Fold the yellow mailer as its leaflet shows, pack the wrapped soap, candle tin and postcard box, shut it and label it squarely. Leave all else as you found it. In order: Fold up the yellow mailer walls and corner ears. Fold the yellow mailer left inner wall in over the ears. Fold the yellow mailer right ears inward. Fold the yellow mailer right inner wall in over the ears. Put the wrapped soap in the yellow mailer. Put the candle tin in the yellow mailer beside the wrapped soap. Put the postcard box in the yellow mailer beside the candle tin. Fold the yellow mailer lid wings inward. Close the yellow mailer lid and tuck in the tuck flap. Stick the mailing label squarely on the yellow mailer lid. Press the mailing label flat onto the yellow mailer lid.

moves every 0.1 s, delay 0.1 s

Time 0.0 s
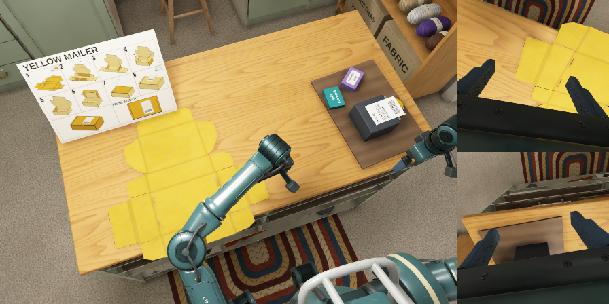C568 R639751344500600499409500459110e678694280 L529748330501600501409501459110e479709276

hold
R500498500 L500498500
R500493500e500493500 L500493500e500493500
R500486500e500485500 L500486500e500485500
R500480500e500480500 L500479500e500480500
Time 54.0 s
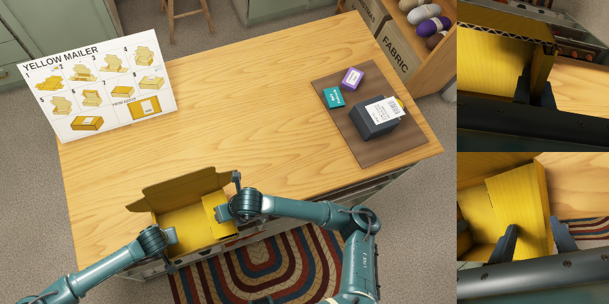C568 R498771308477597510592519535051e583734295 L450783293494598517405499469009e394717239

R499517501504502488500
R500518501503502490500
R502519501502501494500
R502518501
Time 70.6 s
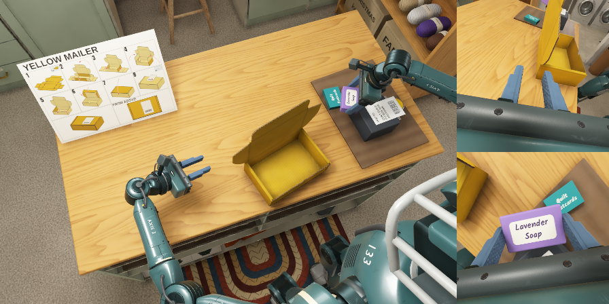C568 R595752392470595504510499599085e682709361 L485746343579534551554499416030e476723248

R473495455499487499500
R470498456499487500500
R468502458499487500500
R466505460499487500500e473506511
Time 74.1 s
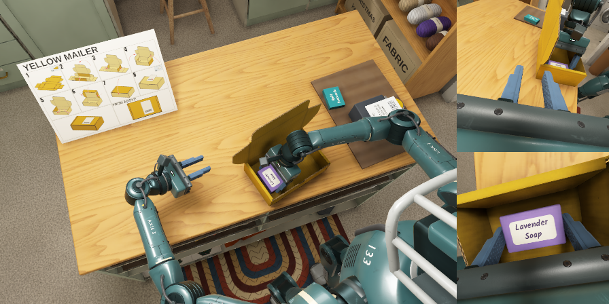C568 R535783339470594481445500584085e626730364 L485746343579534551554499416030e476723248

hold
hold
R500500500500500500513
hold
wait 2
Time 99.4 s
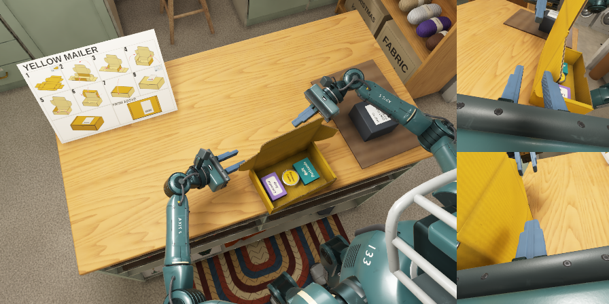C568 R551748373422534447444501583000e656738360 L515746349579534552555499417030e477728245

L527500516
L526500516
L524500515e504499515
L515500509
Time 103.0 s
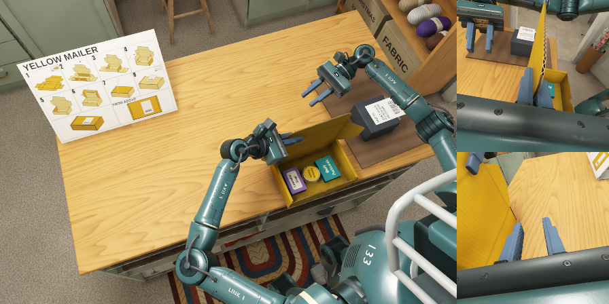C568 R562748394422534448444500583030e652732364 L553731358587534536537505407002e482723266

L474500500500494500500
L474501500500493500500
L474501500500493500500
L474501500500493501500
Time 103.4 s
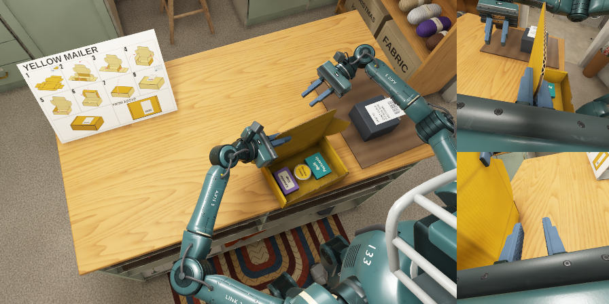C568 R562748394422534448444500583030e652732364 L541731358582534546548505412002e479723260

L473501500500493500500
L475501500500493500500
L485501500
hold
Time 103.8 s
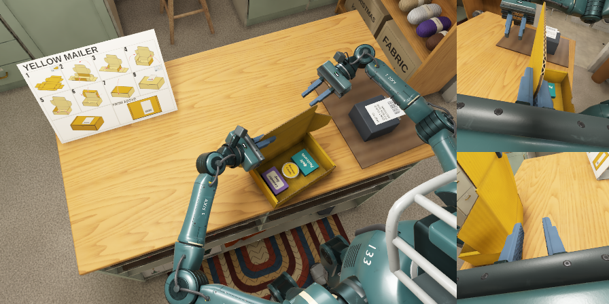C568 R562748394422534448444500583030e652732364 L532731358577534554556505417002e477722254

hold
hold
R506500489501499501504
R511501479502499501500
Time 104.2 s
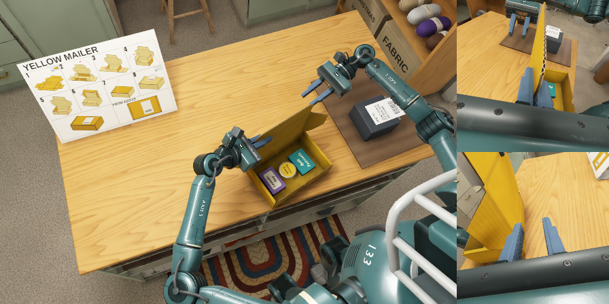C568 R564748391422534447444499583034e654733363 L531731358577534553555505417002e477722255

R513501476
R512500478501499500500
R509501482
R506501484
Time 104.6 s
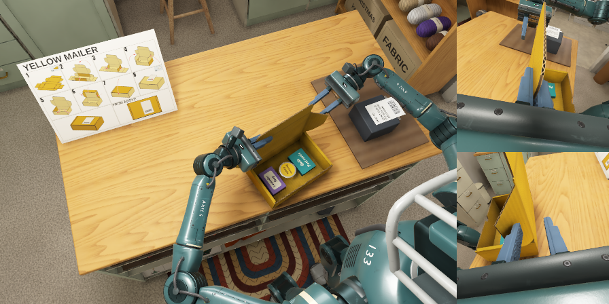C568 R568748383422535448443497582034e665735359 L531731358577534553555505417002e477722255

R499501485
R493500486
R488501488
R485501489
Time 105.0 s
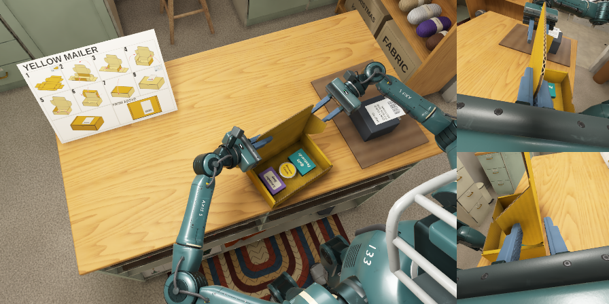C568 R567748377422535447443497582034e667736358 L531731358577534553555505417002e477722255

R481501489
R478501488
R476500485
R477500485
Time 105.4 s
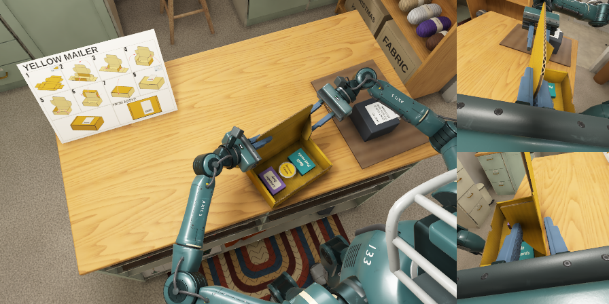C568 R557748371422535447443497582034e663738358 L531731358577534554555505417002e477722254

R485500491
R494500497
hold
hold
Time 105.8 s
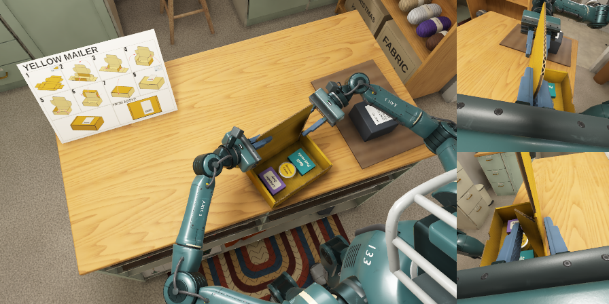C568 R554748369422535447443497582034e661739358 L531731358577534554555505417002e477722254

R496500501500500500466
R493500501
R492500501
R493500502
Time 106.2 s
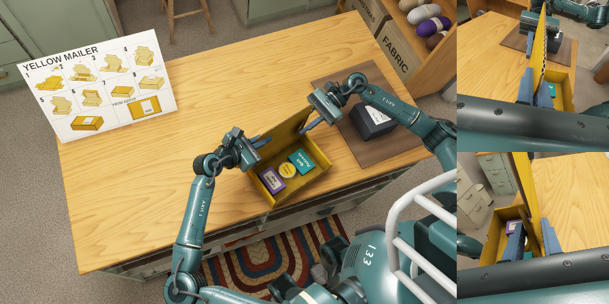C568 R552748369423535447443497582016e658739359 L531731358577534554555505417002e477722254

R495500502
hold
L501501500500500500500
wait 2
L502501500500500500531
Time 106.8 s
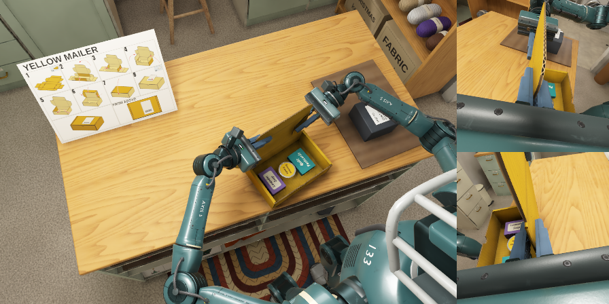C568 R551748370423535447442497582009e657739359 L531731358577534554556505417002e477722254

hold
hold
L500499501
hold
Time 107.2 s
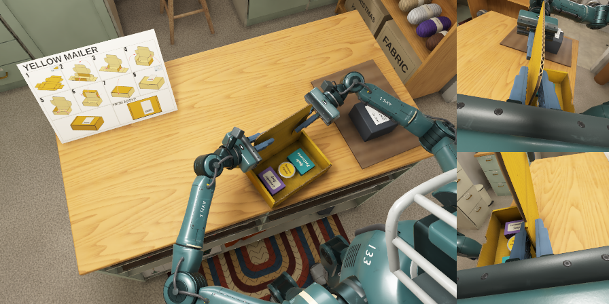C568 R551748370423535447443497582009e657739359 L531732358577534554556505417025e477723254

hold
L490500493
L473500481
L460500472499499499500
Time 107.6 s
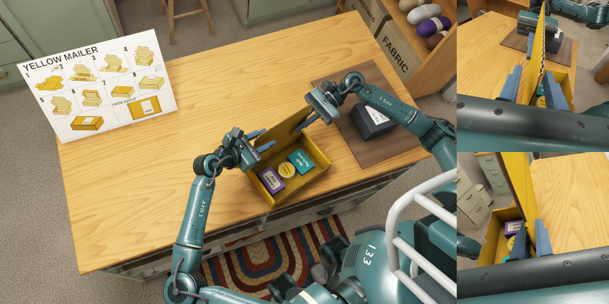C568 R551748370423535447443497582009e657739359 L528732356577534554556505417033e476722250

L457500470
L458504472499500499500
L458510475499500499500
L462518489
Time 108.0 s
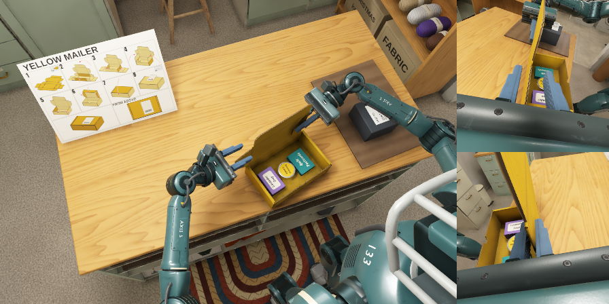C568 R551748370423535447443497582009e657739359 L507734342577534554557503418033e474722237

L471524512
L486523523
L501516520
L510510515e503502513
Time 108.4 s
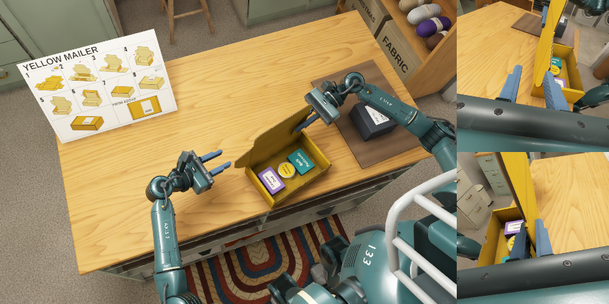C568 R551748370423534447443498582009e657739359 L499742347577534554557503418033e476725245

L513508513
L510506510
hold
hold
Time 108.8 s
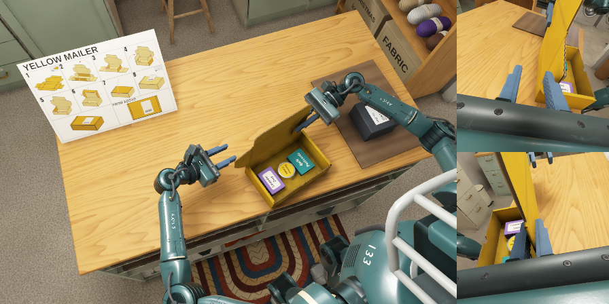C568 R551748370423534447443497582009e657739359 L504745352577534554557503418033e477726248

L500500500
hold
L505501496
L513503489
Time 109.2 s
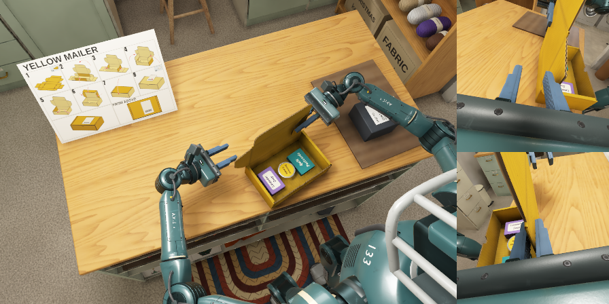C568 R551748370423534447443497582009e657739359 L505745351577534554557503418033e477726247

L517504484
L516503483
L516502487
L517502492
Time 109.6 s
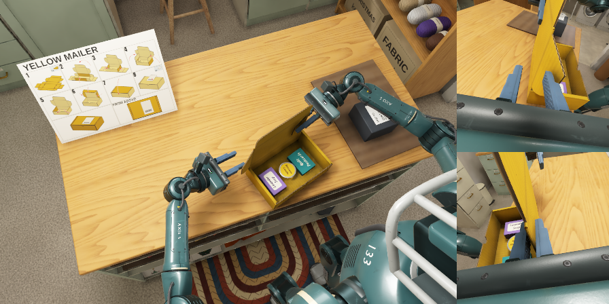C568 R551748369424535446441497581009e657739359 L511746345576534555558503418033e476727240

L518502498
L518502505
L519502511
L521501514
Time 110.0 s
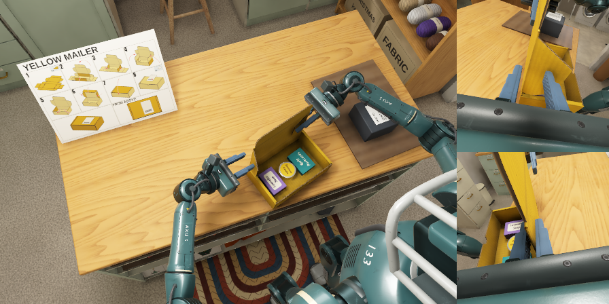C568 R551748370423535447442497582009e657739359 L520746347577534554557503418033e476728241

L523501517
L526499519
L521499516500500500500
L511500507
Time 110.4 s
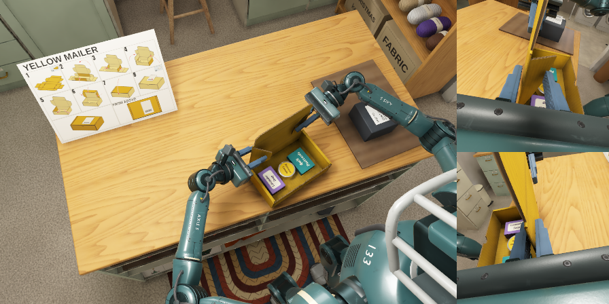C568 R551748370422535447443497582009e657739359 L528746353577534554556502417033e478729249

hold
hold
hold
R499500499500500500535 L501500504500499500466
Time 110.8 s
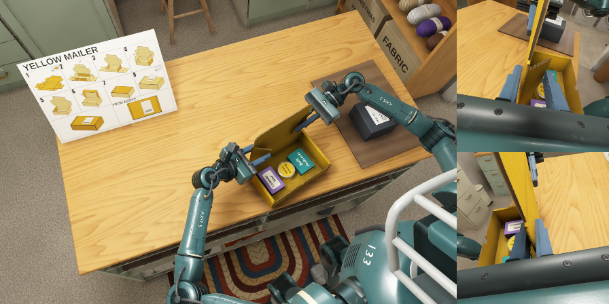C568 R551748370422535447443497582009e657739359 L529746354577534554557503418034e478729249

L501500506
L502500507
R502500501 L502500507
R512498507
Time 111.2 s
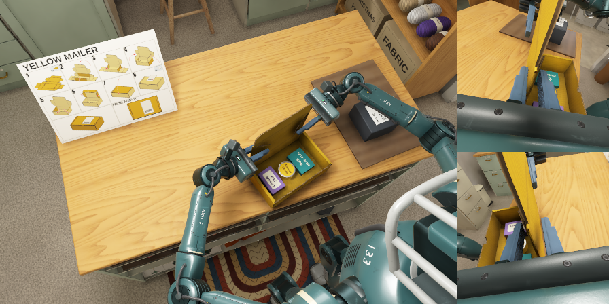C568 R551748370422535447443497582037e657739359 L529746356577534554557503418010e479729252

R522496513
R526495517 L501500500
R525494518
R522489517500500499500
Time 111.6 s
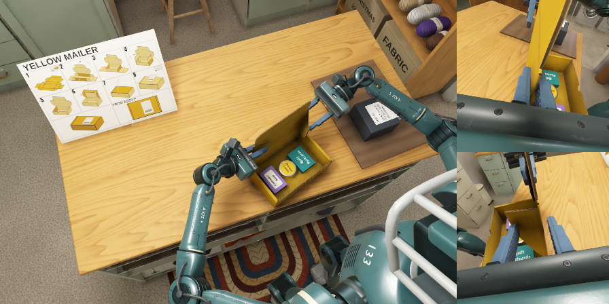C568 R562745377422535447443497582044e663737359 L530746357576534555557503418009e479729252

R518481514502500497500
R510466508506500492500
R502453503509500486500
R496447499511500483500
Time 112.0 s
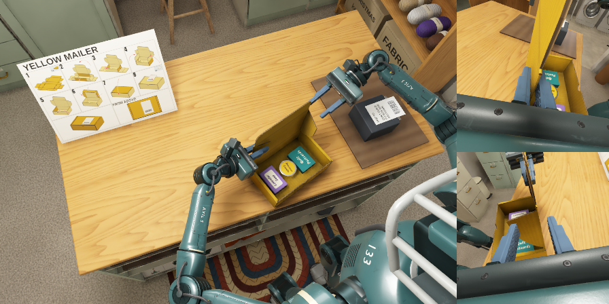C568 R566729381429551452443498582044e664727364 L530746357577534555557503418009e479729252

R492447498512501483500
R486449497512501483500
R479453495512501482500
R467467491512501482500
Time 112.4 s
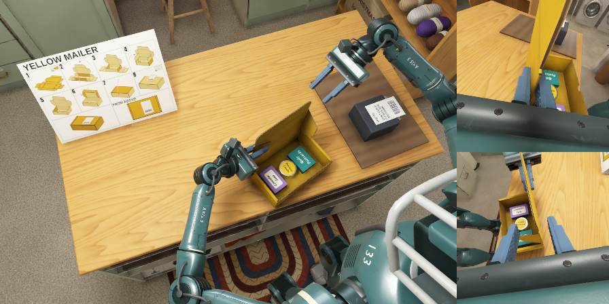C568 R560710379443573462443498582044e650708372 L530746357577534555557503418009e479729252

R458483489512500483500
R454505488512500483500
R455524488512501483500
R460538490511501484500
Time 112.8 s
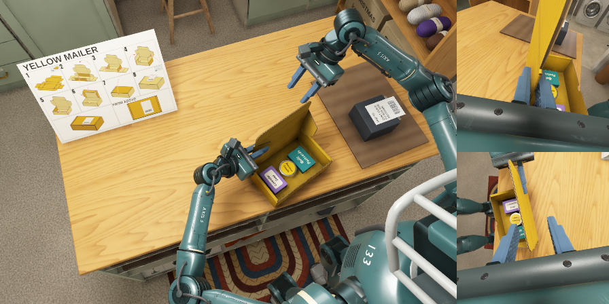C568 R539712373468593480443498582044e626696370 L530746357577534555557503418009e479729252

R468542492510501486500
R482528496507500492500
hold
R500501500
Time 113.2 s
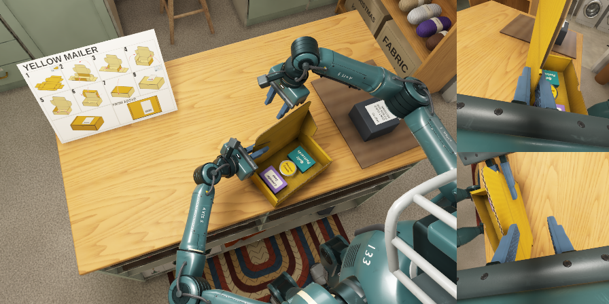C568 R532722371478597488442497582044e615695367 L530746357577534555557503418009e479729252

hold
hold
hold
R507502491499498500500
R514504481499497500500
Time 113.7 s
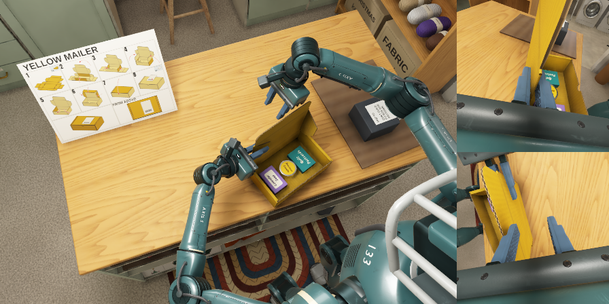C568 R533722370477597487441497581044e616696368 L530746357577534555557503418009e479729252

R516505479
R514508481500499499500
R511514485
R508521489
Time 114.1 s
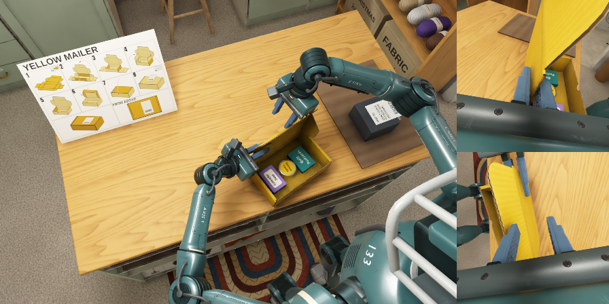C568 R539724363477596487440497580043e622700370 L530746356577535553556504417010e479730252

R504526495
R502528499
R502524498
R504519496
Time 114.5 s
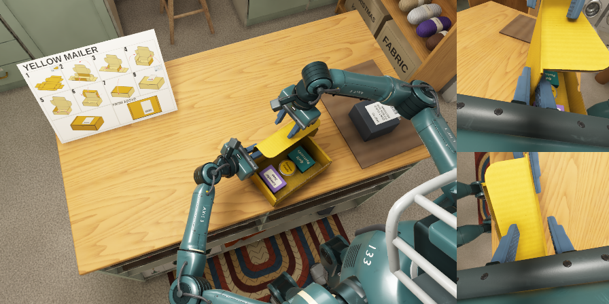C568 R540733360478596486440498580044e625705370 L530746357577534554557503418009e479730252

R503513497
hold
R500504500
hold
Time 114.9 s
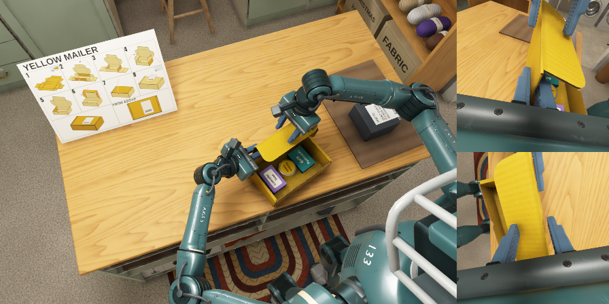C568 R541736359478596486440497580044e626706370 L530746357577534554557503418009e479730252

L499500500499499500521
hold
L499500500
hold
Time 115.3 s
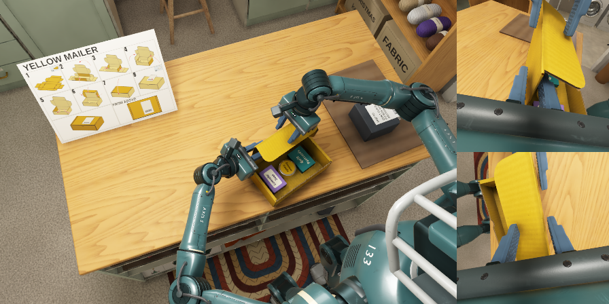C568 R541736359478597486440498580044e626706370 L530746356576535554557503418026e479729252

L499500499
L493501492501498501500
L486501485503497501500
L479501483502497501500e493496477
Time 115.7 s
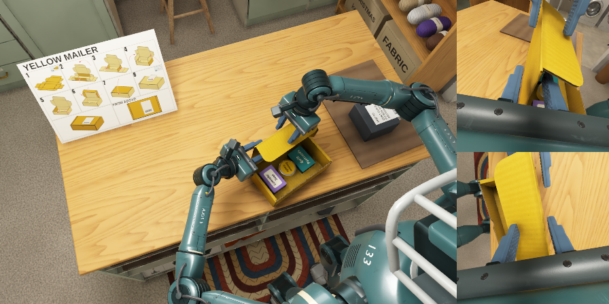C568 R541736359478596486440498580044e626706370 L528746354575535556559504419030e478729247

L476501486e495496482
L476502488500500500500e497497486
L475504491
L472509505
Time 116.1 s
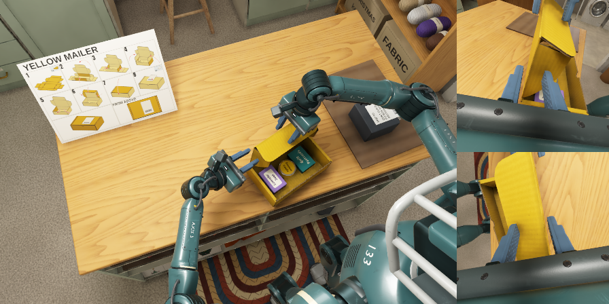C568 R541736359478597486440498580044e626706370 L516747348574534558560506420030e476728240

L472518519499501500500
L488532524496506503500
L504542522492510506500
L514543519492510506500
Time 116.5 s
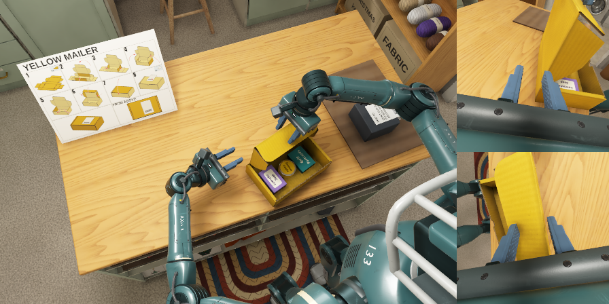C568 R541736359478597486440498580045e626706370 L510757355576538552555504417030e481731255

L517538517494508505500
L519530514496504504500
L521522512
L520517507
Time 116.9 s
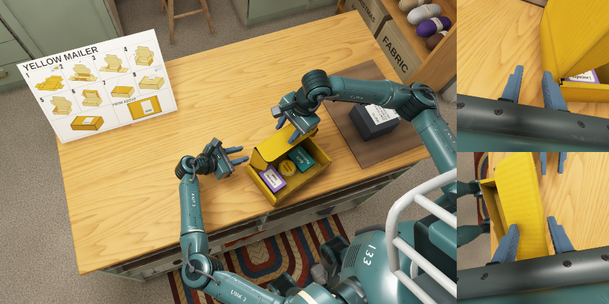C568 R541736359478597486440498580044e626706370 L517772362578547541546500411030e488734267

L518512504
L511506501
hold
L500500500
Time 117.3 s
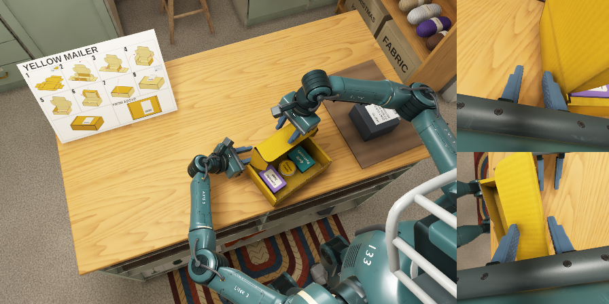C568 R541736359478597486440498580044e626706370 L524777363578547541547500412030e489736267

hold
R500503500
R502508496499500499500
R505514491499501499500
R508519486500501500500
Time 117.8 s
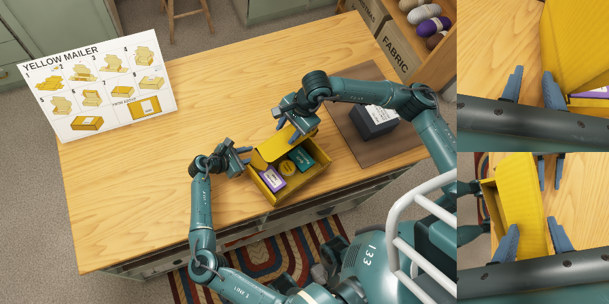C568 R542738358479597485440499580045e627708370 L524777363578547541547500412030e489736267

R511523484503501502500
R511526483507500505500
R510527485511500507500
R508524487514500509500
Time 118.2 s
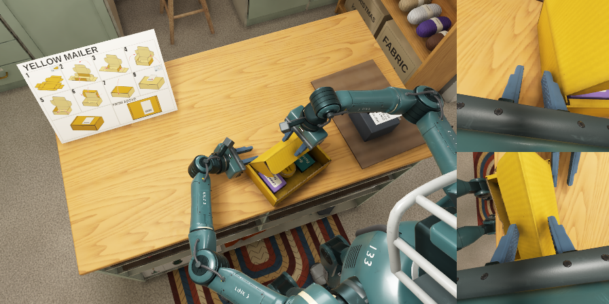C568 R548745350474596491441491580046e635712371 L523776363578547542547500412029e489735267

R506521489515500511500
R505522490515500511500
R505523491514500511500
R504523492513500510500
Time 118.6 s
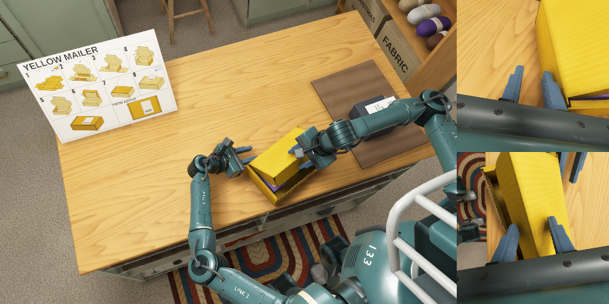C568 R552753345461591511444466576046e642718370 L523776363578547542547500412029e489735267

R503523493510500508500
R502522495505500504500
R501520497
R500513499
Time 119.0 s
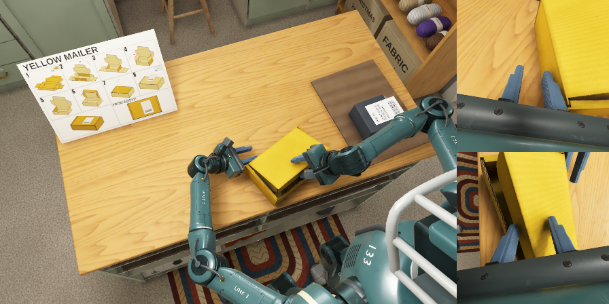C568 R554761341452585522448452571046e645723368 L523776363578547542547500412029e489735267

hold
R499503501
hold
R499502501498499499514
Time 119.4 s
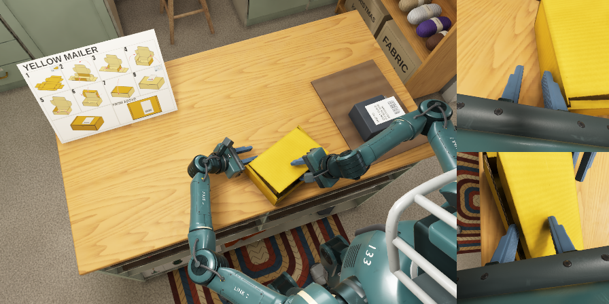C568 R554763341452585522448452571046e646724368 L523776363578547542547500412029e489735267

R503502497494497495500
R507501494489496492500
R506502495487497490500
R504504496486499489500
